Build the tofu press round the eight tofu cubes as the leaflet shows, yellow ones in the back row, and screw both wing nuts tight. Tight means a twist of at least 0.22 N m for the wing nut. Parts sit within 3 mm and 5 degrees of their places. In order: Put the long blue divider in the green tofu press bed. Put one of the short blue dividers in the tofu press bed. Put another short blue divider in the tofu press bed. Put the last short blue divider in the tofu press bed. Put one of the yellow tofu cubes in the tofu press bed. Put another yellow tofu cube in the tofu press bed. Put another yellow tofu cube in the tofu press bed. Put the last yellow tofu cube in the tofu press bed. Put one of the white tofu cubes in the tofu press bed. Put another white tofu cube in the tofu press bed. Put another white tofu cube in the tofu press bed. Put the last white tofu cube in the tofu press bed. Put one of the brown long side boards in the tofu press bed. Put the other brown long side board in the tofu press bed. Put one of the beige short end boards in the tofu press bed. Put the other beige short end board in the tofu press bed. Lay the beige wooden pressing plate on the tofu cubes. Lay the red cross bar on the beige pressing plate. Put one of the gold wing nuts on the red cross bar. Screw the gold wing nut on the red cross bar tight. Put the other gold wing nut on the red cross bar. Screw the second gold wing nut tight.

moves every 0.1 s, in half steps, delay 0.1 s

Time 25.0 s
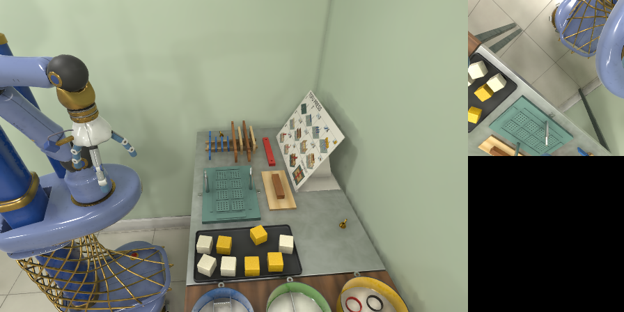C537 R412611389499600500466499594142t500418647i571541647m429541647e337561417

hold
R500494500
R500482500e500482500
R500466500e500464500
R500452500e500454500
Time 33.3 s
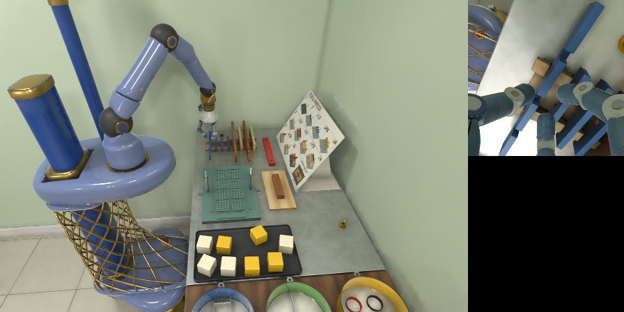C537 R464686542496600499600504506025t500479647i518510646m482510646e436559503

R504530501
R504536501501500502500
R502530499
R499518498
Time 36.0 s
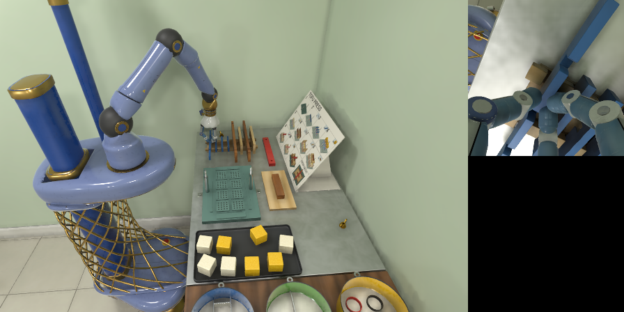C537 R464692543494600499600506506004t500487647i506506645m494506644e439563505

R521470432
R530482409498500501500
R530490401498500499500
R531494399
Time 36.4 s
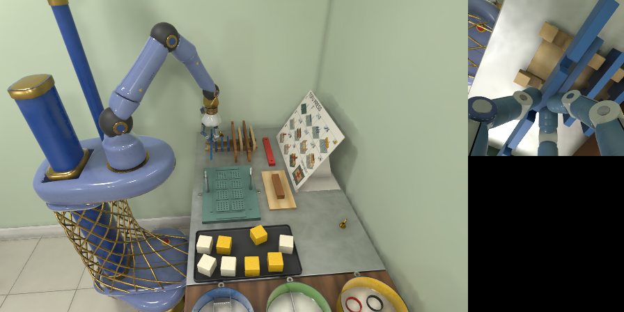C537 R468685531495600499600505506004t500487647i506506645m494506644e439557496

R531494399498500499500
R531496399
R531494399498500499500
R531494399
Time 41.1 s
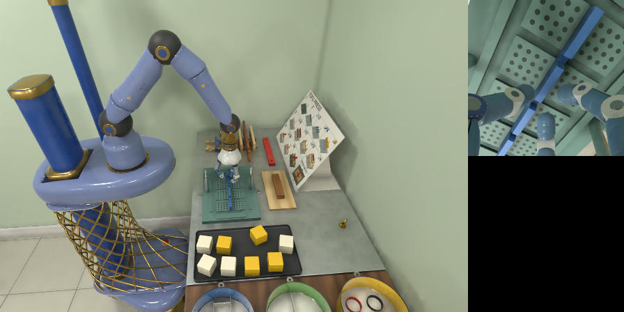C537 R489684463495600498600505508024t500480646i517510647m483510646e447554460

R474492621
R473496623
R475496623502500499500
R475496625
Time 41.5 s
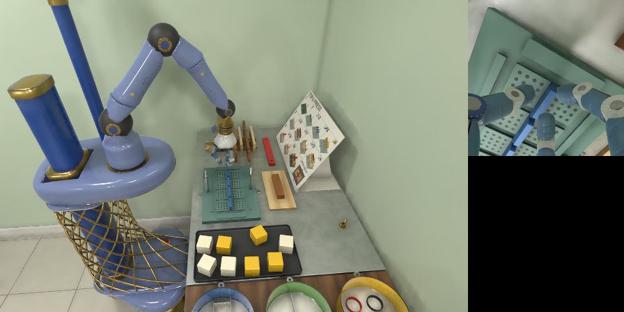C537 R484682487494600497600506507024t500480646i517510647m483510646e444552473

R475496625
R473496623
R475496623e493516553
R475496623502502501500
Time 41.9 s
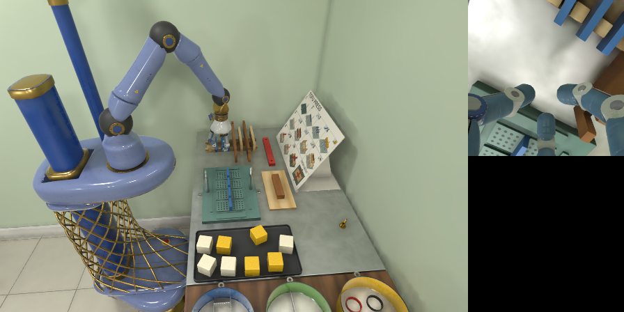C537 R479681513495600498600505507024t500480646i517510647m483510646e441554486

R475498623
R476498620
R479502607
R485520568
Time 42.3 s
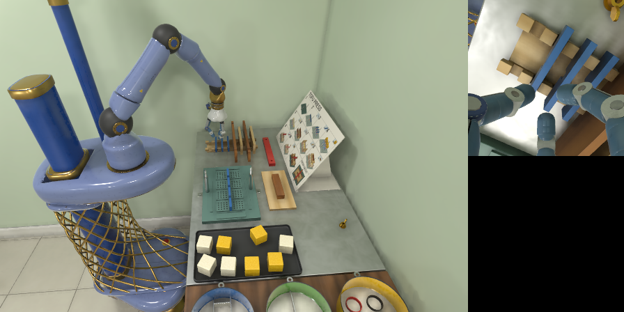C537 R473681539494600498600506506024t500480646i517510647m483510646e440559498

R493534529
R499528504
hold
hold
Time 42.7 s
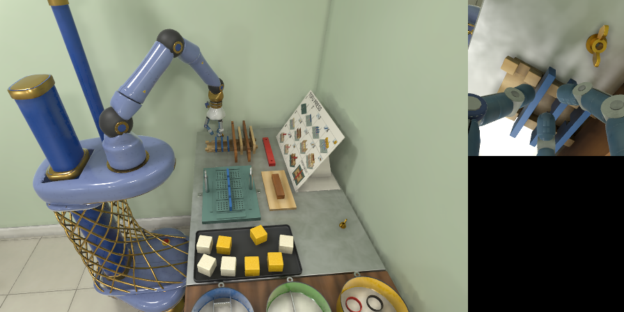C537 R471686548494600498600506506024t500480646i517510647m483510646e441564505

hold
hold
hold
R502516499
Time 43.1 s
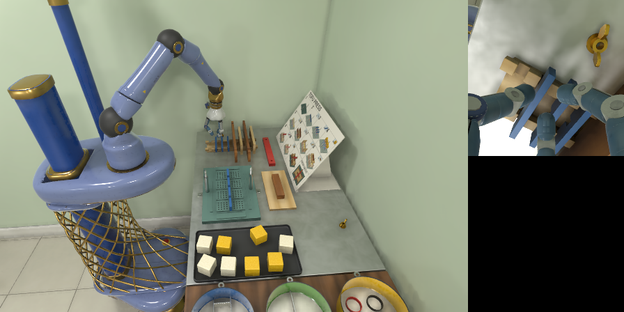C537 R471686548494600499600506506024t500480646i517510647m483510646e441564504

R502532499
R502536499502500499500
R500530500
R499518498
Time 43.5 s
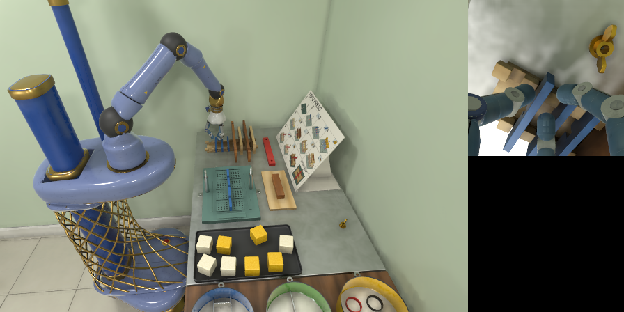C537 R472692548494600499600506507024t500480646i517510647m483510646e443567506

R500508500
hold
Rt500502500i497498499m501499500
Rt500505500i495497499m503498500
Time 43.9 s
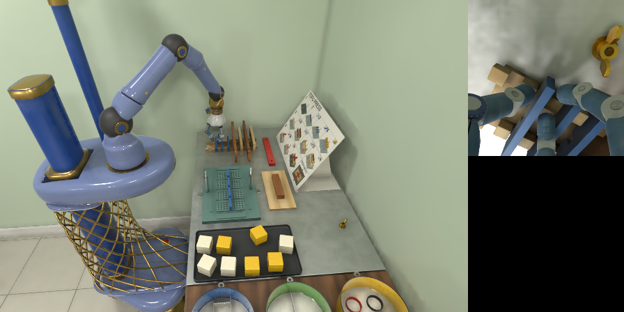C537 R472694548495600499600506507024t500480646i517510647m483510646e443568507

Ri495497500
Rt500505500i496497500m504498500
Rt500505500i496497500m504498500
Rt500500501i500499500m504498500
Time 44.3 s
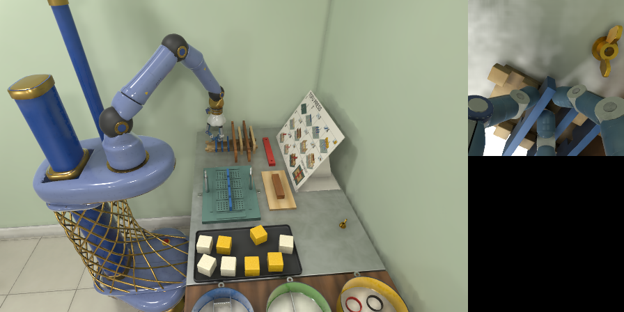C537 R472694548495600499600505507015t500485647i513508647m486508646e443568507

Rt500499500m504497500
Rm504497500
Rm504497500
Rm505497500
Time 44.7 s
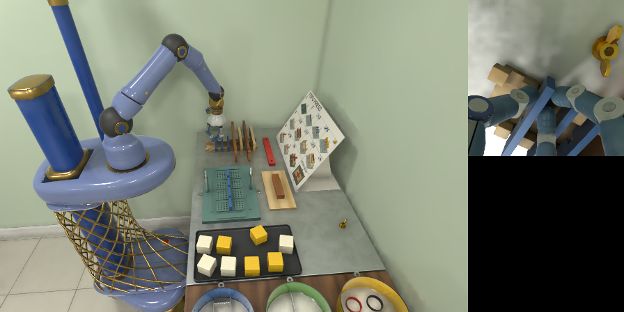C537 R472694548495600499600505507013t500483647i513507647m490507647e443568507

Rm505496499
Rm506496499
Rt500505498i495498498m504497497
Rt500511495i489494494m509494493
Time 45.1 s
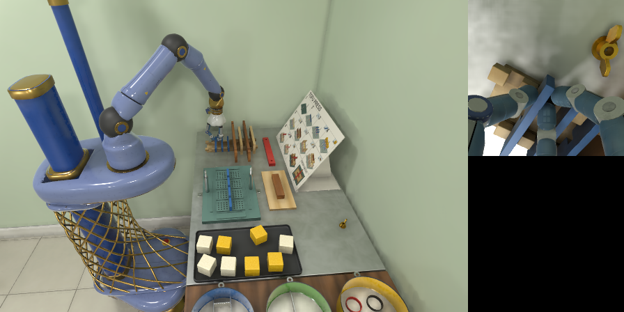C537 R472694548495600499600505507011t500483647i513507647m493505648e443568507

Rt500515492i484491490m514490489
Rt500515493
Rt500513493i488492492m514490490
Rt500513494
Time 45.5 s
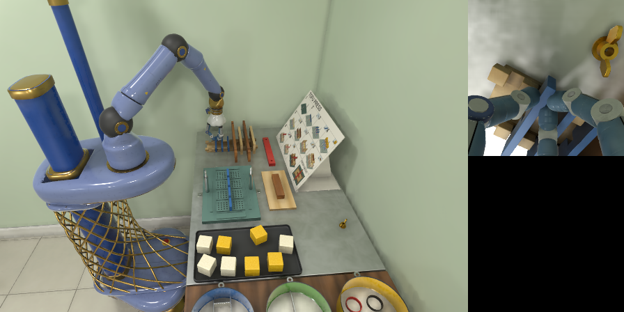C537 R472694548495600499600505507005t500485646i507505644m495505645e443568507

hold
hold
R500476500
R500454494499496498500
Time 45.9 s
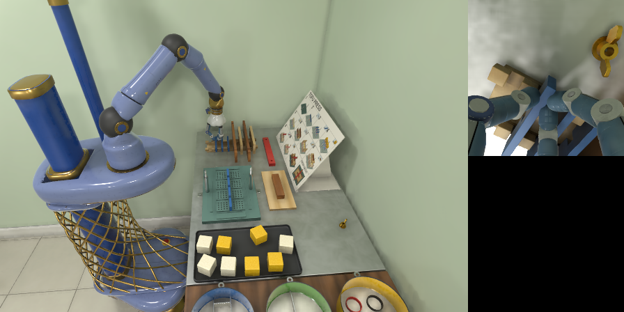C537 R472694548494600499600506507005t500485646i507505644m496505645e443568507

R502454462499478498500
R507468426499456498500
R509480402499442498500
R508484397499438498500
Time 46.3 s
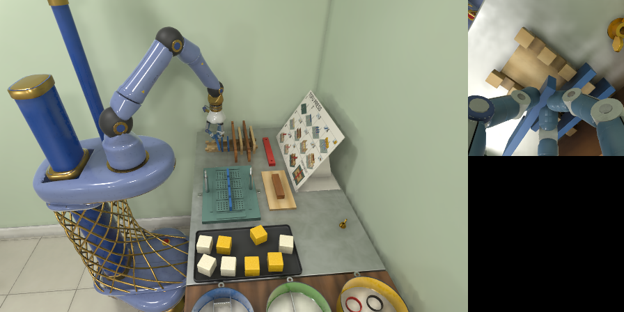C537 R473685538496600499596504527005t500485646i507505644m496505645e442561500

R507488395499438498500
R509490392499436498500
R511490392498436499500
R511490394498436499500
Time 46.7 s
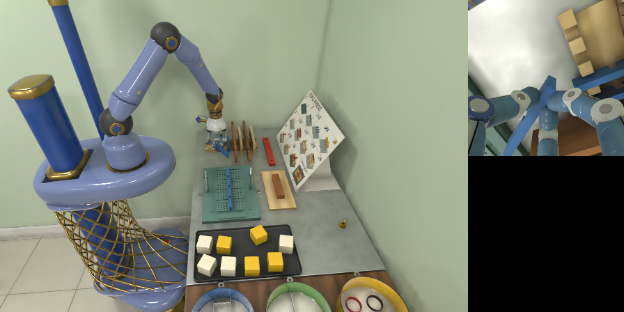C537 R474683515499600498574502567005t500485646i507505644m496505645e442554485

R509490394498438499500
R509490392496438499500
R509490392496436499500
R511490394496436499500
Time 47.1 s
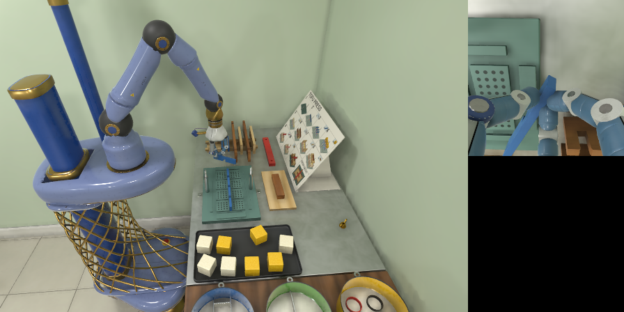C537 R476681496500600497542503590005t500485646i507505644m496505645e441550470

R510492396496438499500
R508498407496444499500
R505516441498464499500
R502532475498484501500
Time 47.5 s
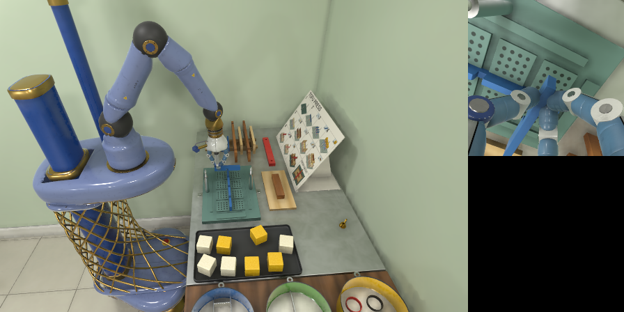C537 R478680473503600496496504600005t500485646i507505644m496505645e439548456

R501526496
Rm512489491
hold
R500500500
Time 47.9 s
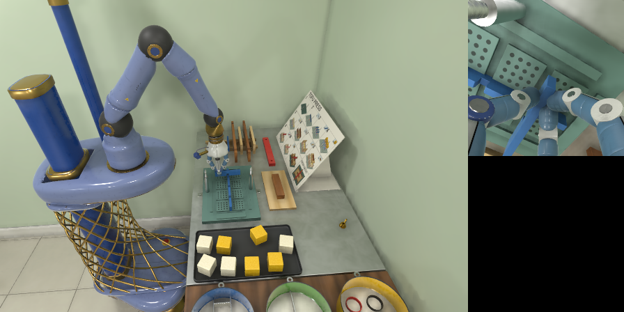C537 R478684471503600495493505600004t500485646i507505644m496505645e442551455

hold
R502504499496502499500
R504508499492504500500
R504510501492504502500
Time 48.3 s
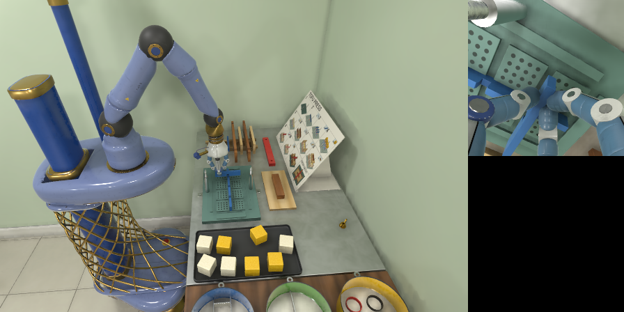C537 R479685471503600494493506600004t500485646i507505644m496505645e442551456

R502510501494502502500
R500510500
R500510500
R500510500
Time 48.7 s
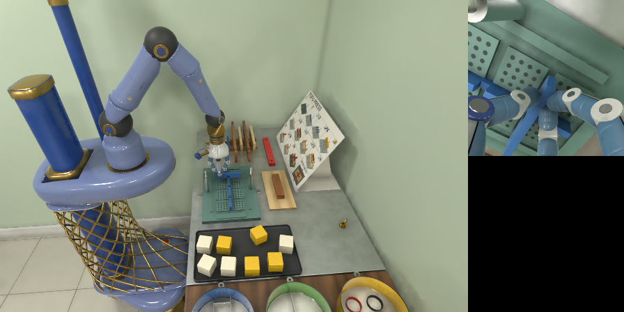C537 R479687471502599490495510599004t500485646i507505644m496505645e445553459

R500508500
R500508500
R500510500
R500510500
